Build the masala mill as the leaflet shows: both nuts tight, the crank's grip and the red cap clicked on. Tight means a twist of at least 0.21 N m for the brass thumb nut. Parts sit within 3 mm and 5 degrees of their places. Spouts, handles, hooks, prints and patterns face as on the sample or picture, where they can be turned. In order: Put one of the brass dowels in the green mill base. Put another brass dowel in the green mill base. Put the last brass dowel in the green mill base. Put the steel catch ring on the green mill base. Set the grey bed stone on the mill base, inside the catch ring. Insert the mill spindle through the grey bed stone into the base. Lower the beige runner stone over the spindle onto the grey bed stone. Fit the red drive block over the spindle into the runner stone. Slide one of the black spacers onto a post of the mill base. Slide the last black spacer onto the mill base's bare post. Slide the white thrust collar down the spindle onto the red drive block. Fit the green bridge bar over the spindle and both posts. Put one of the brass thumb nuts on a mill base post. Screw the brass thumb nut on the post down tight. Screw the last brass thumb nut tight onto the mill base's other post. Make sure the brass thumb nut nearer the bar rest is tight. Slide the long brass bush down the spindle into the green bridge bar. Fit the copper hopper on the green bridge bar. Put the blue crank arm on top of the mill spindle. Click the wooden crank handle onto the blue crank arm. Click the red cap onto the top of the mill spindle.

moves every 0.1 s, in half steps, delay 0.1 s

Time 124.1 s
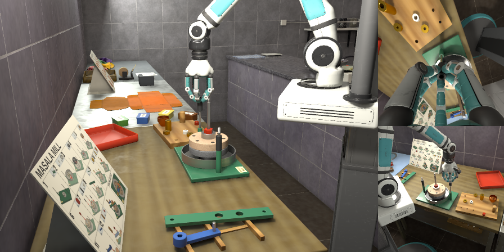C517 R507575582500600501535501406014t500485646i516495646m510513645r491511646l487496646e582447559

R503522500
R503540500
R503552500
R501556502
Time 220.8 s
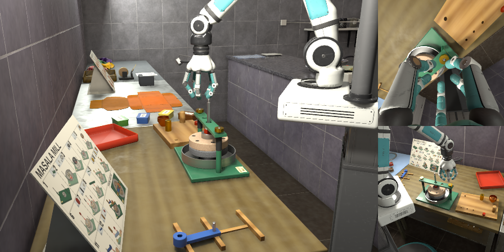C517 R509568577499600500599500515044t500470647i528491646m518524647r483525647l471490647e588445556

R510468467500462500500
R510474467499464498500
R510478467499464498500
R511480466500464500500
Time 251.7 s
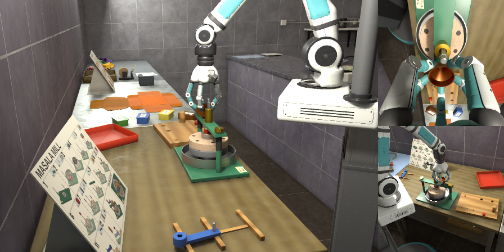C517 R512579566499600500422499562050t500470647i531491646m520528646r480528647l469490646e585446555

hold
R501502502
hold
hold
Rt500510496i490504496m492488495r508488495l512506495
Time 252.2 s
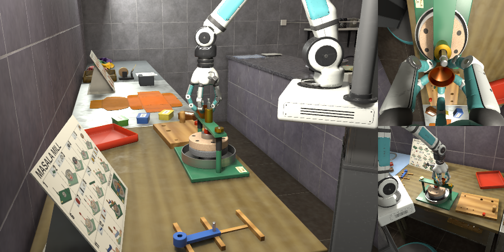C517 R511580566499600500422499562052t500469647i532490646m520529647r479529647l468490647e584446555

R503498500t500503499i496502499m497496499r503496499l504502499
Rt500499500i501500500m500501500r499500500l499500500
Rr499500500
Rt500499500m500500499r499500500
R502498503i501500500m501500500r500501500l499500500
Rt500497500i503499500m502502500r499502500l497499500
R504494502t500491499i507497500m504505500r496505499l493498500
R503486500t500491499i508497500m505506499
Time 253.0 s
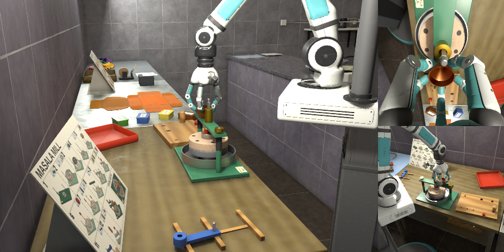C517 R511580566499600500422499562057t500466647i534490646m522531647r478531647l466489647e585446555

R503478500i505498501m503503500r497503500l496499500
R501474502t500498500i502499500m501500500r499500500
R502476503i499500500m499499500r501499500
R504486502i499500500r501499500
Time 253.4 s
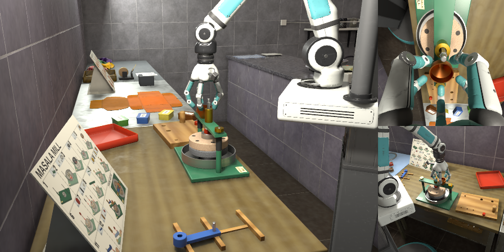C517 R512575566499600500422499562068t500458646i540487646m525534647r475534647l461488647e588445554

Rm499499500
hold
R501498502
R501496502t500501500i499500500m500499500r501498500l502500500
R501482502i498501500m499498500l503501500
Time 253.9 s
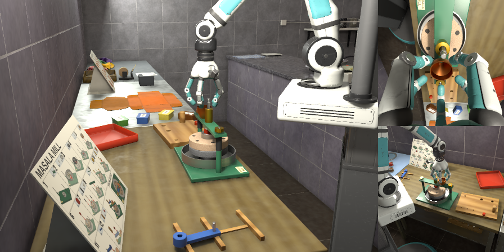C517 R512574566499600500422499562066t500459646i539487647m524533646r476533647l461488647e588445554

R503466500t500506498i491503497m495492497r506492497l510503497
R501446489t500502500i498501500m499498500r501499500l501500500
R499436473500498500500t500504499i494502498m496495498r504495498l506502498
R494444444500494500500t500499501i503499501m502503501r498503501l496499501
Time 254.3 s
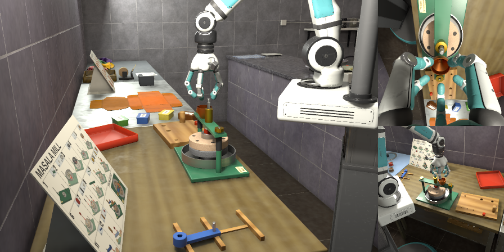C517 R511564563499600500421499562057t500462646i534489645m521529645r479529646l466489646e595443553

R489462417500492500500m501502501l497499501
R485482403499492498500
R484498398499490498500
R484508398499490498500
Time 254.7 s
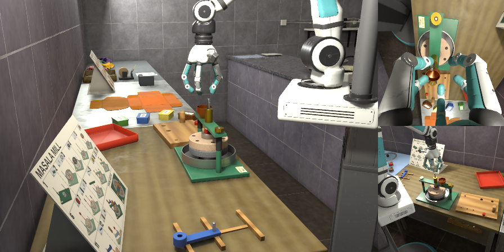C517 R508559543499600500418499557060t500462646i536488646m522531646r477531646l464488647e595443550

R487516399500490500500
R487520399498490501500
R487522399497490500500
R484522398497492500500
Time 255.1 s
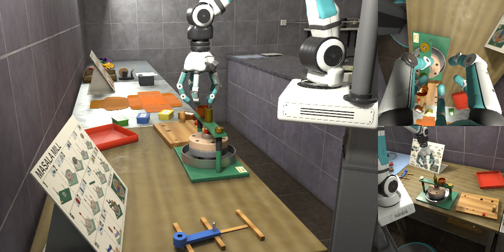C517 R505563520500600501414500550061t500462646i537488646m522531646r477531646l463488647e587445544

R485524400498492501500
R485528400498490501500
R486528401498490501500
R486530401497490500500
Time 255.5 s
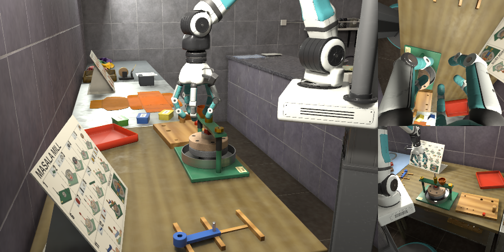C517 R501569498500600501410499544061t500462646i537488646m522531646r477531646l463488647e577449535

R486530401497490500500
R485532403498492501500
R485534403498492501500
R486536404500490500500
